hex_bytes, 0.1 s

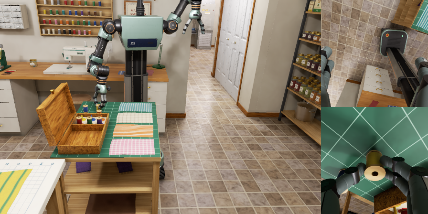R -389 672 1550, -13 98 -18, 79 0 -61, 21, tips 0 -21 145, 12 16 147, -12 18 147. L 244 211 1856, 0 100 0, -95 0 -30, 126, tips 0 75 145, 12 -74 147, -12 -74 147. Base. Camera 1582, 1 40 92, 100 -3 0

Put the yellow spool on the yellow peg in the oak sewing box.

7D280375C800800800F3D800800800800800800800800800800800800800800800000800800800800800800800800800800800800
